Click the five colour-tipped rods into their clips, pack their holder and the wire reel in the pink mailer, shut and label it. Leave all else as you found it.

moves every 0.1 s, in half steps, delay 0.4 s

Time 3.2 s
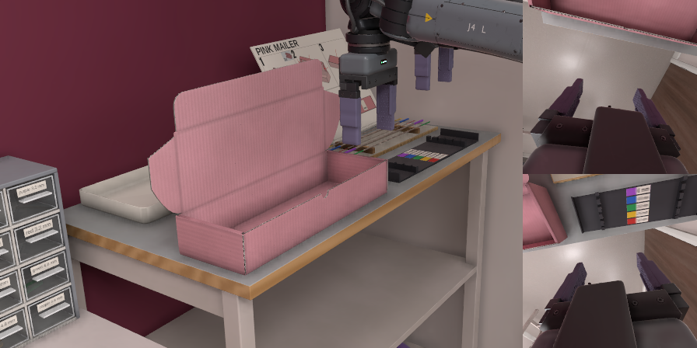C518 R586567591500600500563500577094e654520531 L537569500500600500564500577094e592528429

hold
B504498501
B514491503
B528483505
B539477507
B545474509
B545474509
B541476508
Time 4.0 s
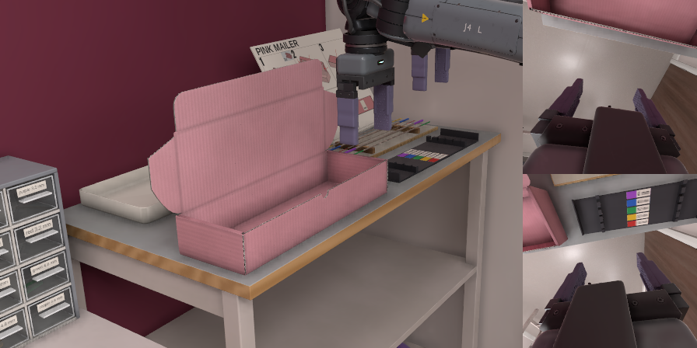C518 R582568596500600500563500578094e650520538 L535569505500600500563500578094e589528435

B533480506
B521487504
hold
hold
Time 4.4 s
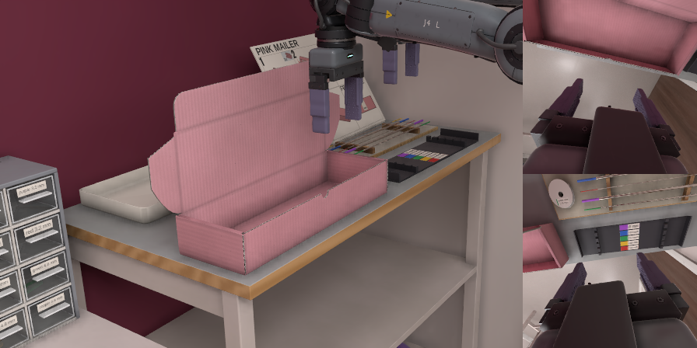C518 R571567615500600500561500579094e642520554 L526569522500600500561500579094e583528450

hold
hold
hold
hold
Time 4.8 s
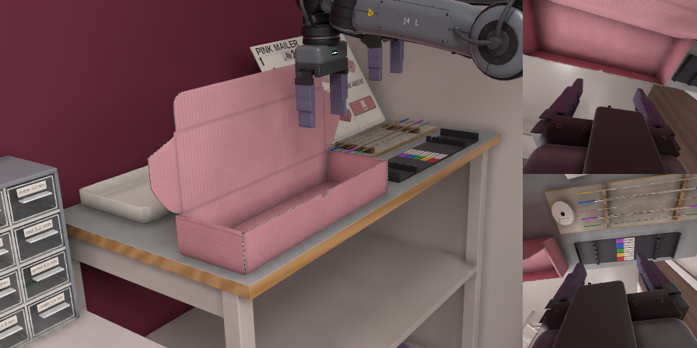C518 R567567622500600500560500580094e637520565 L523569529500600500560500580094e579528460

R500500500500502500460 L504496502502500502460
R503498510500516500460 L530478515509500511460
R506498520500530500460 L555460531514502521460
R508498521500534500500 L568452535518502522500
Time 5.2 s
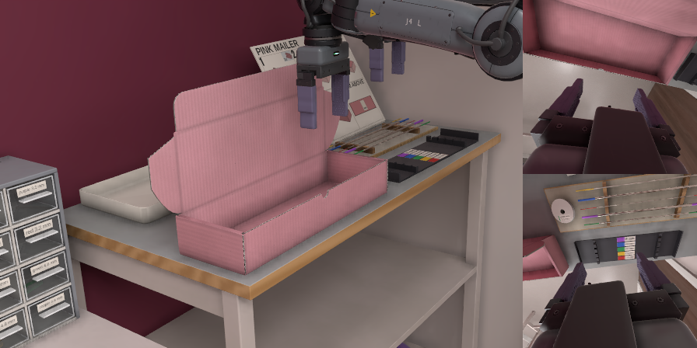C518 R567567621500600500560500580094e637520565 L523569529500600500560500580094e580528460

R506496521500534500460 L566448538520502524460
R506496521500536500460 L566448538519502524460
R506496521500536500460 L566448538518502522460
R506496521502534500460 L566448538520502522467
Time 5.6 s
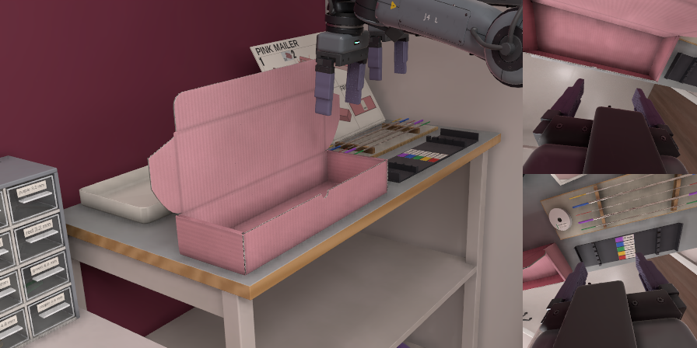C518 R568567625500600500574500567076e637519567 L533561534487599510561500579076e583530453

R506496521502534500464 L568446537520504524500
R506496521500536500500 L568446537519504524500
R506496523500536500500 L562450534518502522500
R506496523500536500500 L536470520
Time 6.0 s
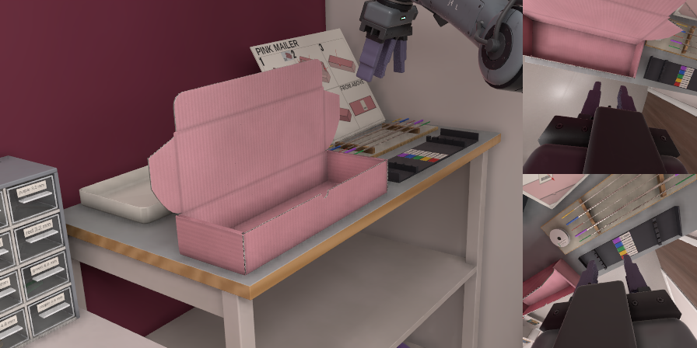C518 R569566629500600500588500548042e636518569 L546551542471593522562500579025e577530446

R508496519500536500500
R508496521500534500500 L500500502500500500500
R506496521500534500500
R506496521500536500500
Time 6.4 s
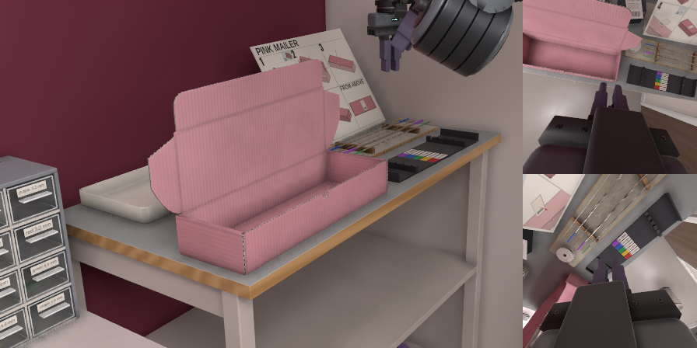C518 R571565635500600500598500518013e635516572 L560539549456583535563500577014e555521448

R508498521500536500500
R508498521500534500500
R506496521500534500500 L500500500
R506494521502536500500
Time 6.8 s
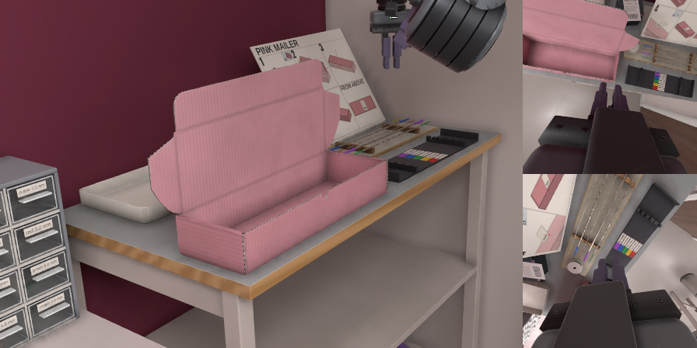C518 R572564639500600500600500495013e635514574 L560539549456583536563500578014e555521448

R506496521502536500500
R506498521500534500500
R506496521500534500500
R508496521500536500500
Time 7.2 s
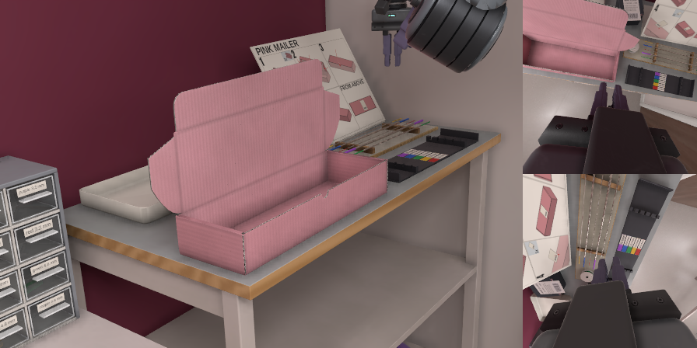C518 R574563644500600500593500464013e633511578 L560539549456583535563500577014e555521448

R506496520500534500500
R503498512500520500500
hold
R500500500
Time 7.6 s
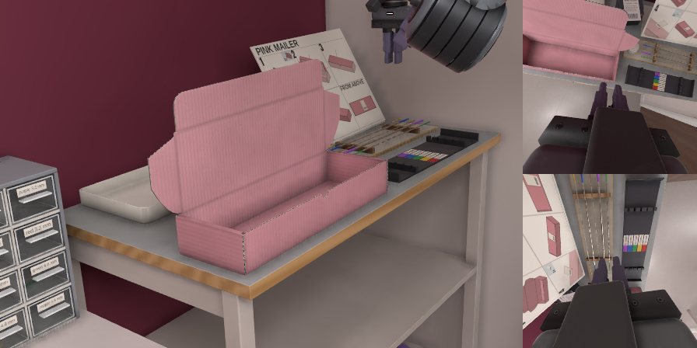C518 R576563648500600500582500443013e631509580 L560539549456583536563500577014e555521448

hold
R500500500
R500506500e500506500 L500506500e502508498
R500518500e500516500 L500518500e502518498
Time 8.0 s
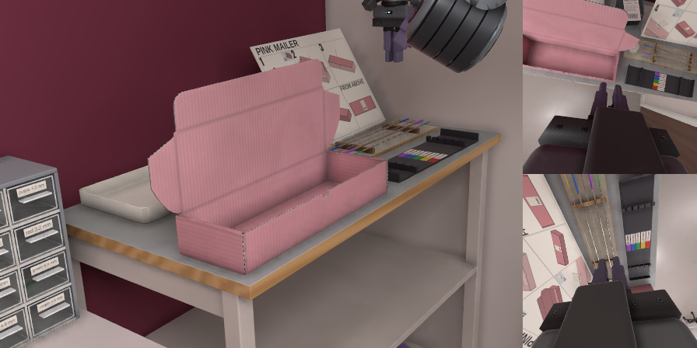C518 R576563650500600500574500433013e630506582 L560540549456583535563500577014e555521448

R500530500e500530500 L500530500e500530498
R500540498e500538500 L500538500e498538498
R500548498e498540500 L500546500e498540496
R500550500e498538500 L500550500e498538496
R500540502e500538500 L500542500e498538498
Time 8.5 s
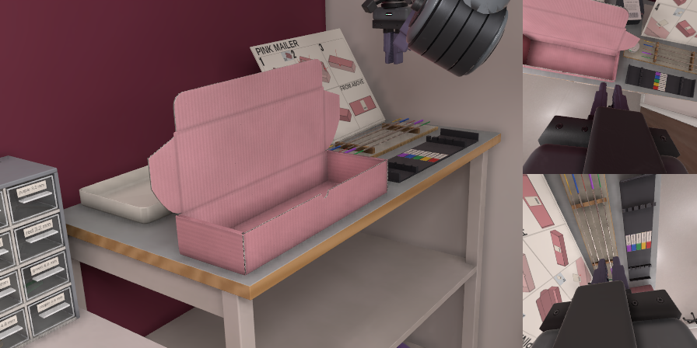C518 R576564651500600500575500433013e630508582 L560541549456583536563500577014e555522448

R500536500e500538502 L500536500e500540498
R500538500e500540502 L500538500e500540498
R500542500e500540500 L502540500e500540498
R500542500e500540500 L500540500e500540498
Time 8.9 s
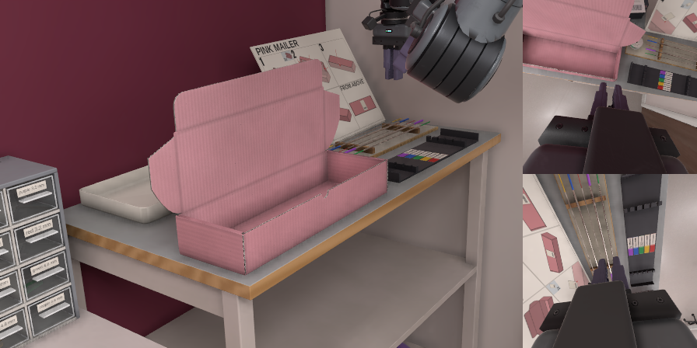C518 R576576650500600500575500433013e630519581 L560553549456583535563500578014e555533448

R500536500e500540502 L500538500e500540500
R500538500e500540502 L500540500e500540498
R500540502e500540502 L500540500e500540498
R500540500e500540502 L500538500e500540500
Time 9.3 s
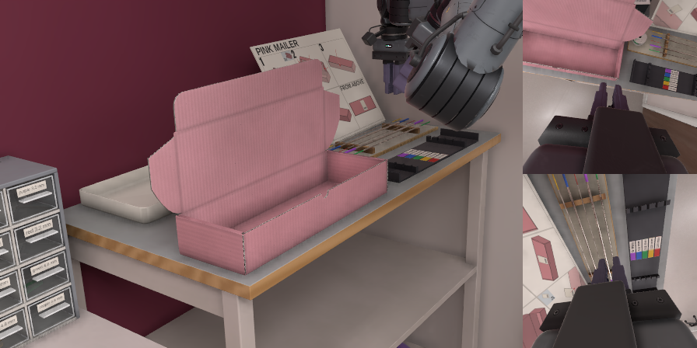C518 R576583650500600500575500433013e630525581 L560560549456583536563500577014e555540448

R500538500e500540502 L500538500e500540500
R500538500e502540500 L500538500e500540500
R500540500e500540500 L500540500e500540498
R502536500e500540502 L500536500e500540500
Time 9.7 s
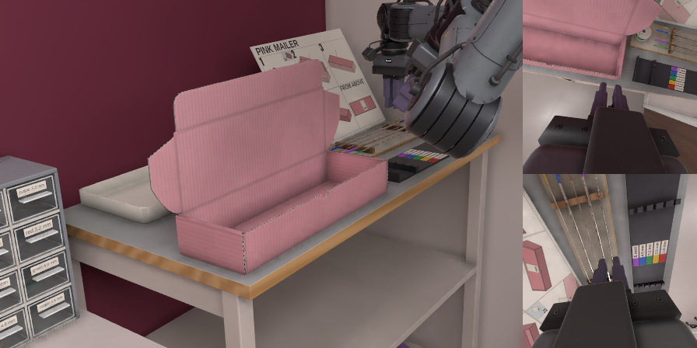C518 R576594651500600500575500433013e630536581 L560570549456583535563500577014e555551448

R500526500e502540504 L500526500e500540502
R500514500e502524504 L500512502e500524502
R500504500e500506502
Re500498500
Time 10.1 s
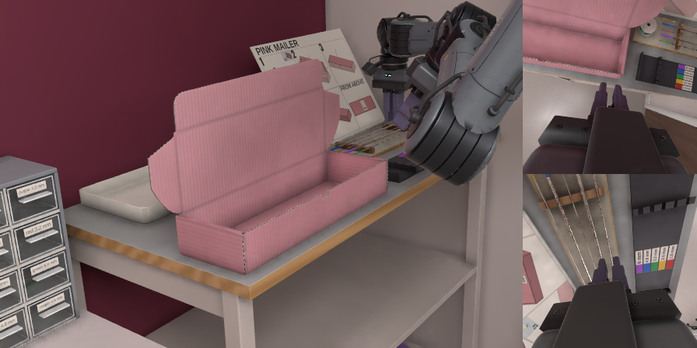C518 R576602650500600500575500433013e630545581 L560579549456583535563500577014e555560448

hold
hold
hold
R500514498
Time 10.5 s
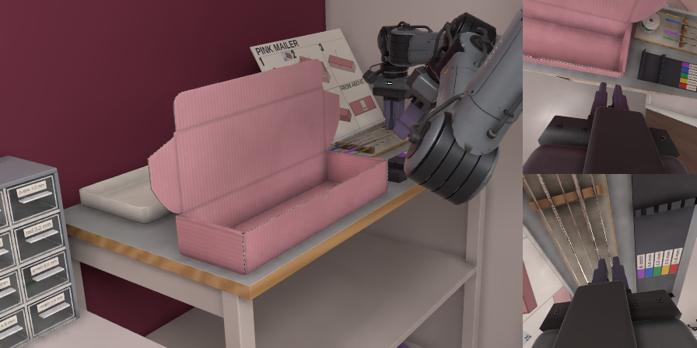C518 R576605651500600500575500433013e630549582 L560581549456583536563500577014e555563448

R500528498
R502534498
R502530500
R500518500500500498500
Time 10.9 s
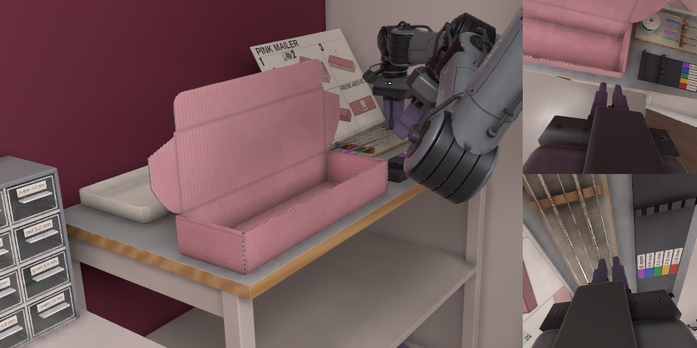C518 R576605651500600500575500433013e630549581 L560582549456583535563500577014e555563448

hold
R500500500
R502502500500500500487
hold
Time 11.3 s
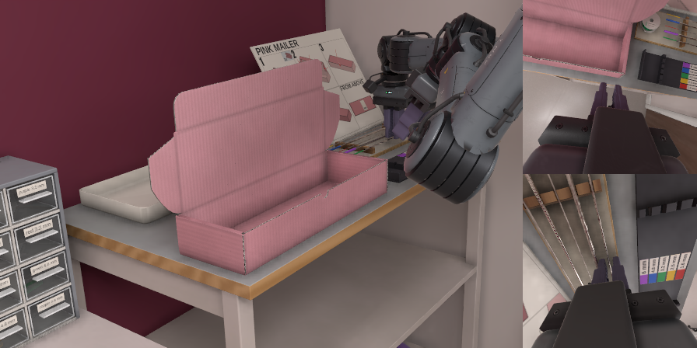C518 R576611650500600500575500433013e629549581 L560582549456583535563500577014e555563448

R500500500
hold
hold
hold
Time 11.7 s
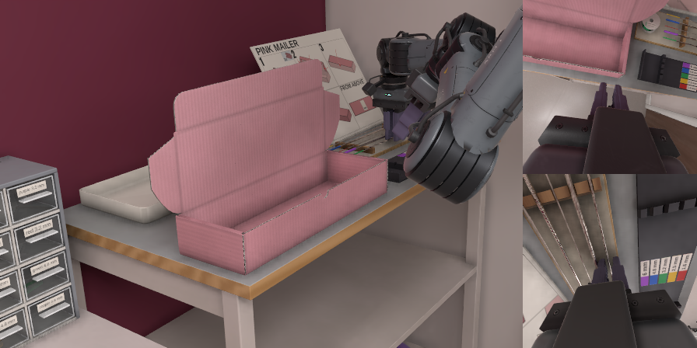C518 R577612650501600500575499433013e629548581 L560582549456583535563500577014e555563448

R500496498
R504472496
R509452485
R520464454498500502500
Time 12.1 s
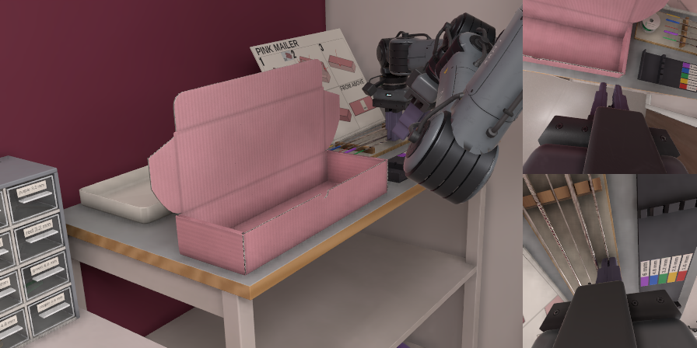C518 R576612650501600500575499434002e629548581 L560582549456583535563500577014e555563448

R532488420496500502500
R539504404496500502500 L502502496
R539508408496500502500
R531516427
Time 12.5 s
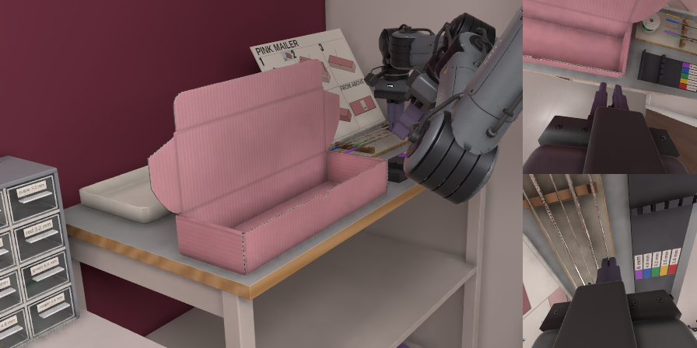C518 R578604646500600500575500433002e634553579 L560581550456583536563500577014e555563448

R523526447496500500500
R511520471
hold
hold
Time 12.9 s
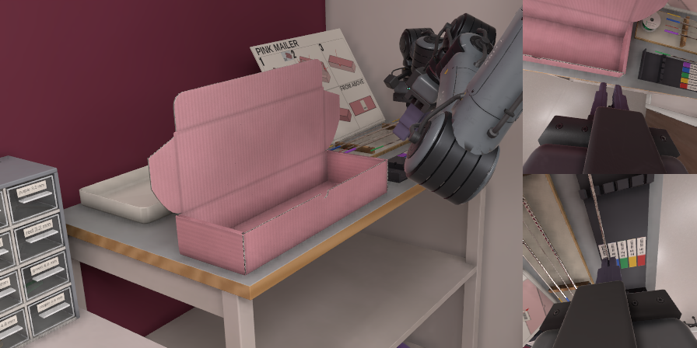C518 R586606626498600498575501433002e650565571 L560582549456583535563500577014e555563448

hold
R502510500
R502518502
R502516504
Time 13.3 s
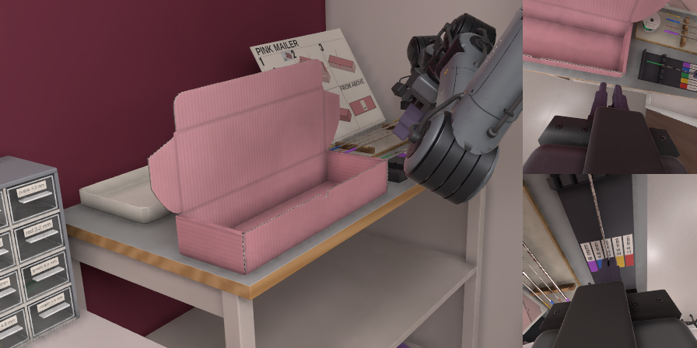C518 R588609622498600497575500433002e652567568 L560582549456583535563500577014e555563448

R505508506
R504508504502500498500
R502512502504500496500
R500514500504500496500
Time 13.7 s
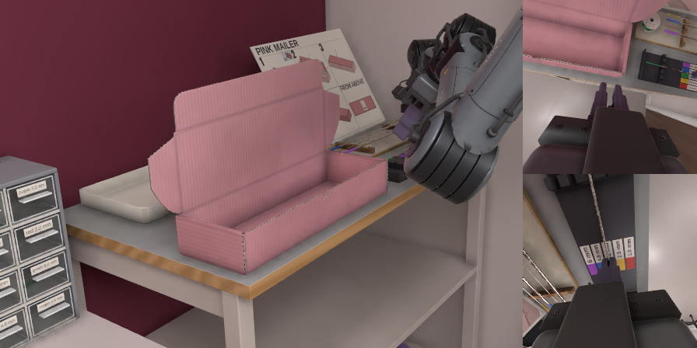C518 R588611623498600497575500433002e651567567 L560582549456583535563500577014e555563448

R498510498504500498510
R498506498
hold
hold
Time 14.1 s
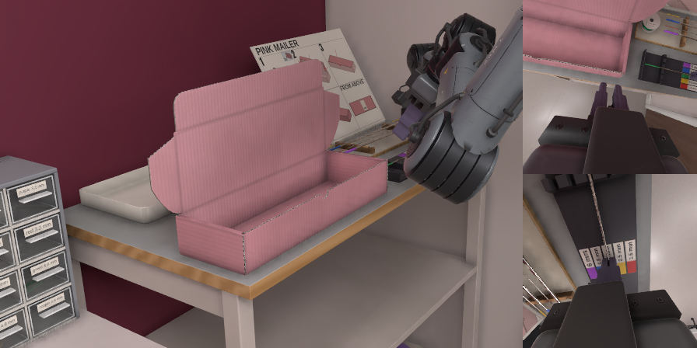C518 R589613624500600499575499433002e651567567 L560582549456583535563500577014e555563448

hold
hold
hold
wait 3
R500498500
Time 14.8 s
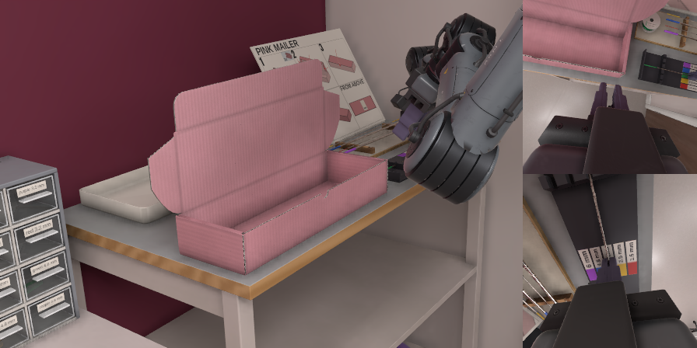C518 R588614623500600500575500433002e651567567 L560582549456583535563500577014e555563448

R500486500
R500476500500494500500
R500482500500470500500
R500494500500446500488
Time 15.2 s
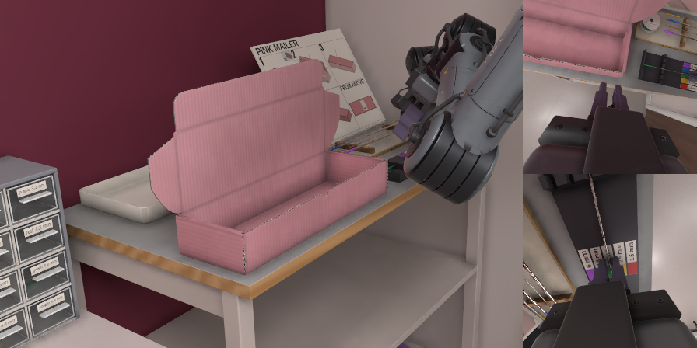C518 R588614623500600500575500433012e651567567 L560582549456583535563500577014e555563448

R500500500500442500500
R500502500500452500500
R500508500498472500500
R500516498
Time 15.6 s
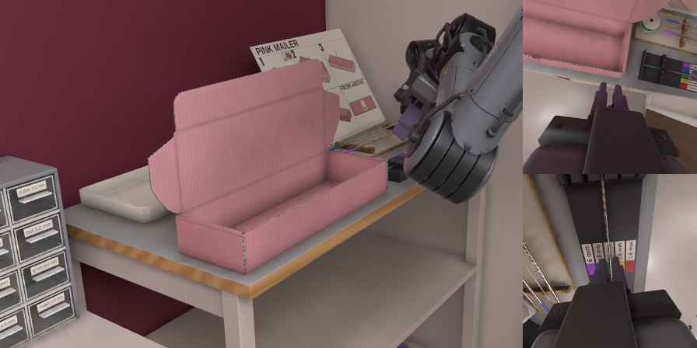C518 R588611623501600500584500446012e653567568 L560582549456583536563500577014e555563448

R500520500
R500520500
R502522498
R502516498
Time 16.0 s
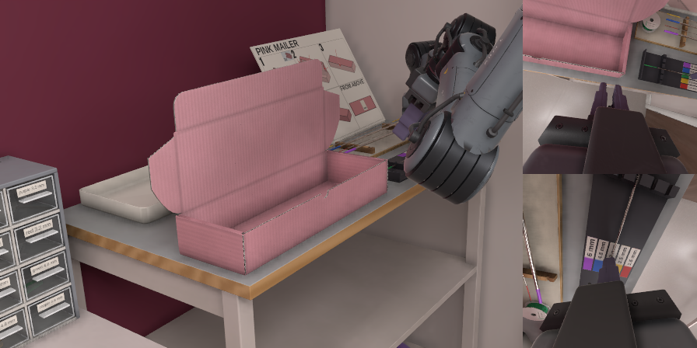C518 R588612623500600499596499473000e652568565 L560582549456583535563500577014e555563448

R502486498
R500454502502502500514
R488442523502510500500
R477454547500520500500
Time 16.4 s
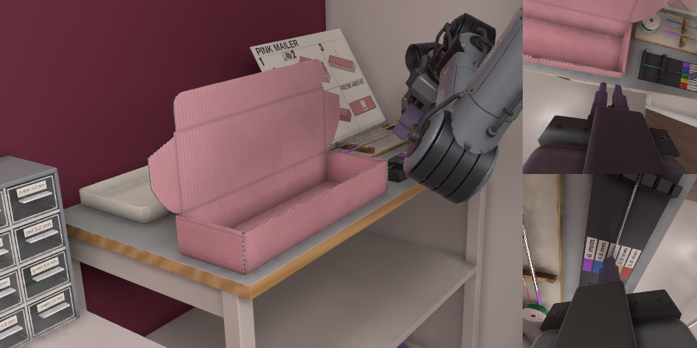C518 R588613624500600499596500473000e652568565 L560582549456583536563500577014e555563448

R464476564500528502500
R459492572500532502500
R459500576500534500500
R460502580502534500500
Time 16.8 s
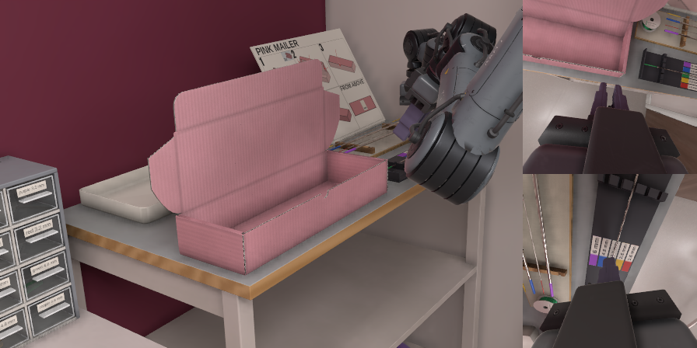C518 R586603628501600500594499466000e650564572 L560582549456583536563500577014e555563448

R461508576502532502500
R468516561502526502500
R479514532502514500500
R493506511
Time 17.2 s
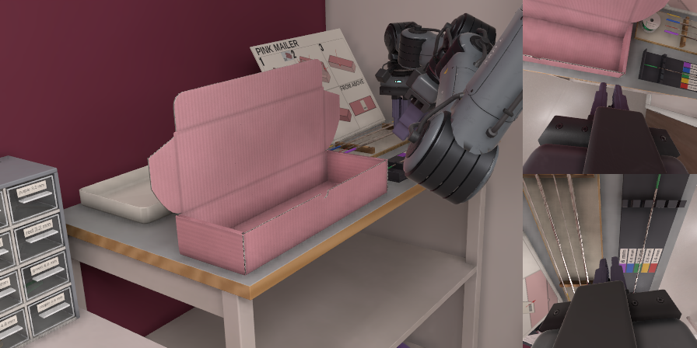C518 R577602645500600500582500443014e634552580 L560582549456583535563500578014e555563448

hold
hold
hold
hold
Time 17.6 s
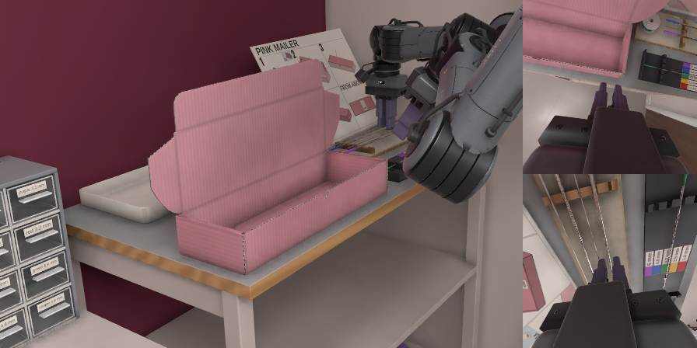C518 R572605654500600500575500434014e625542584 L560582549456583535563500577014e555563448

R500514500
R500526500
R500530500
R500528500
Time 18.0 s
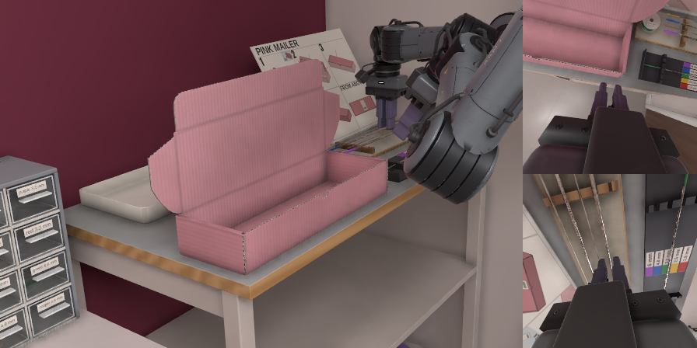C518 R572605654500600501575500434014e625543584 L560582549456583535563500577014e555563448

R500518500
hold
R498500500
R498500500500500500486
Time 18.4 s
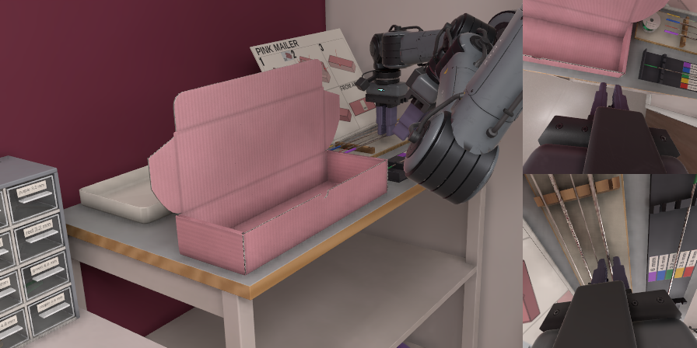C518 R572610654500600501575500434014e624542584 L560582549456583535563500577014e555563448

hold
hold
hold
hold
hold
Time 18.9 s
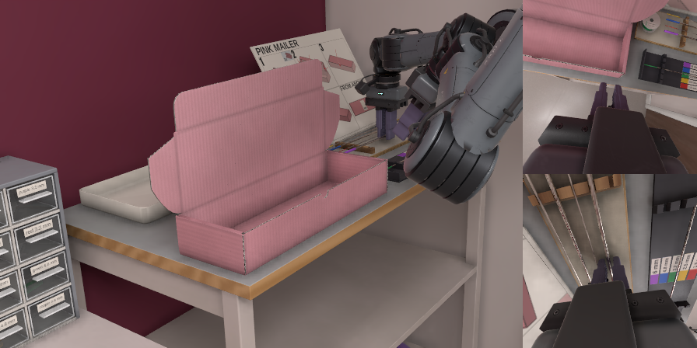C518 R572612654500600501575500434014e624541584 L560582549456583535563500577014e555563448

R502496498
R504476496
R505456487
R514466460498500502500
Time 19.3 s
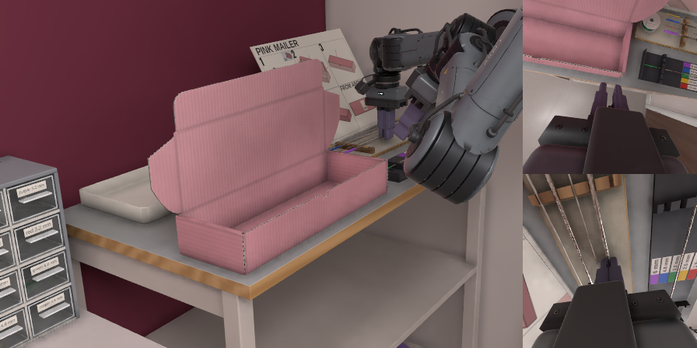C518 R572612654500600501575500434005e624541584 L560582549456583535563500577014e555563448

R523488429496500502500
R529502411494500501500
R527506413494500501500
R522516436
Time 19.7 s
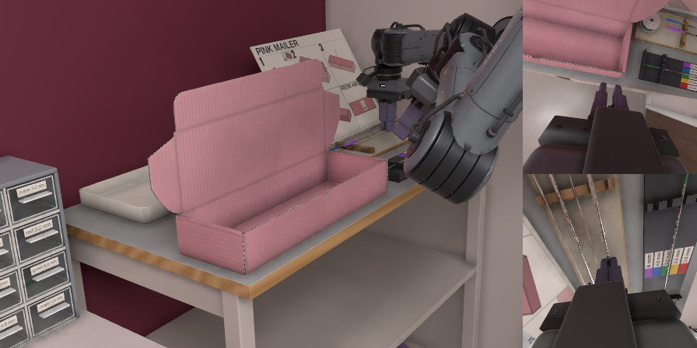C518 R574605650499600501575501434005e628547581 L560582549456583536563500577014e555563448

R516526456496500500500
R508518475
hold
R500500502
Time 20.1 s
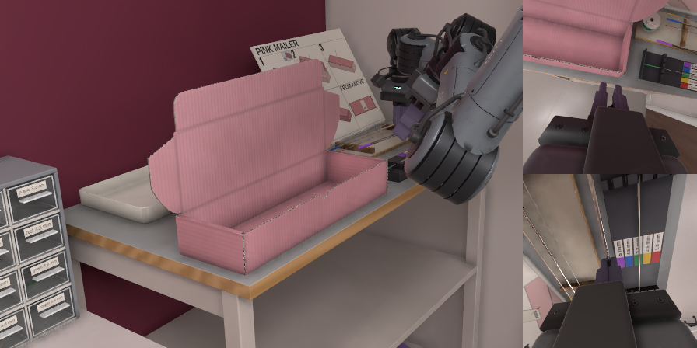C518 R579605634498600498575500434005e638558575 L560582549456583535563500577014e555563448

hold
hold
hold
R500508502
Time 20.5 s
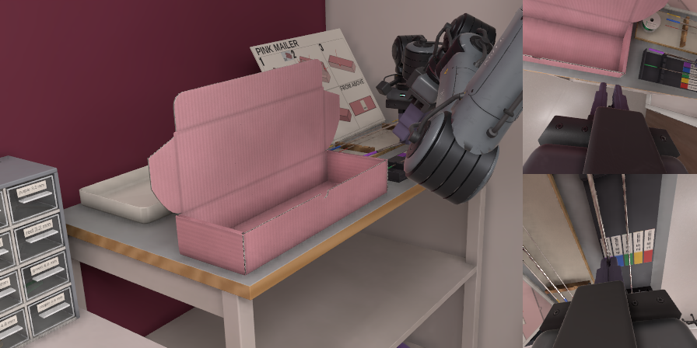C518 R580609629498600497575499434005e642562571 L560582549456583535563500577014e555563448

R500518504
R502516504
R505508506502500500500
R505508506504500498500
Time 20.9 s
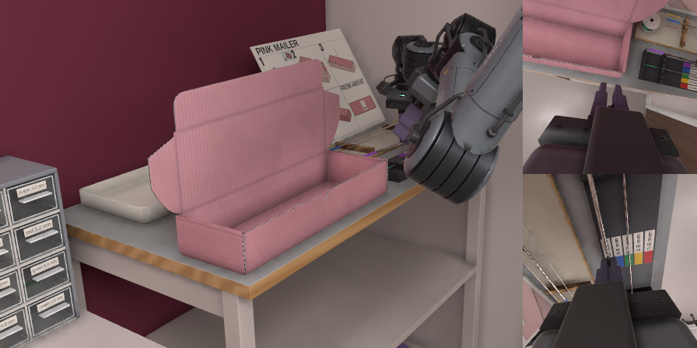C518 R580609629498600497575499434005e641562571 L560582549456583535563500577014e555563448

R502510502504500498500
R500512500504500498500
R500512498504500498510
R500506498502500498507
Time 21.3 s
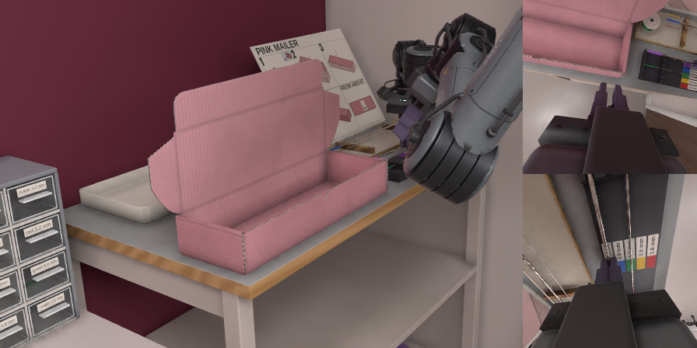C518 R581612630498600498575500434005e641562570 L560582549456583535563500577014e555563448

R500504498
hold
hold
hold
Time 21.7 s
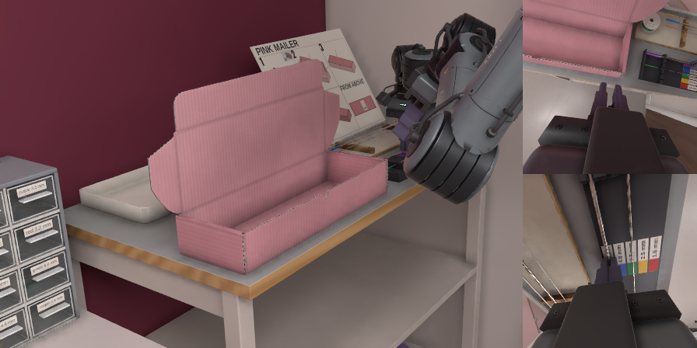C518 R581614630500600500575500434005e641562570 L560582549456583535563500577014e555563448

R500496500
R500484500
R498474500500496500500
R500480500500470500500
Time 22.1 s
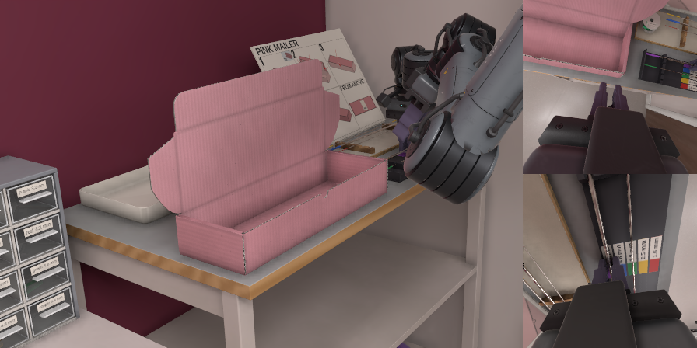C518 R581615630500600500575500434012e641562570 L560582549456583535563500577014e555563448

R500492500500446500488
R500500498498442500500
R498502500498452500500
R500508502500474500500
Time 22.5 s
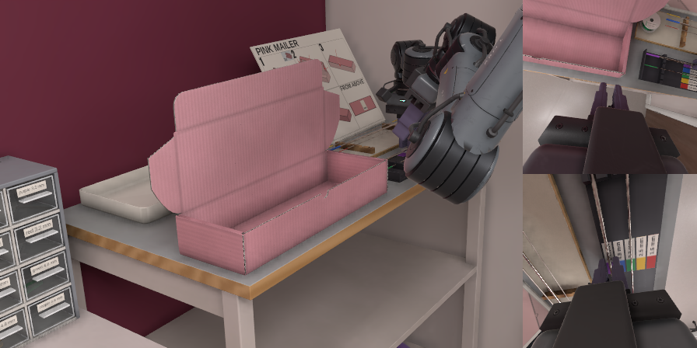C518 R581611630500600500578500437012e642562571 L560582549456583535563500577014e555563448

R502516500500492500500
R502520498
R500520498
R502522498
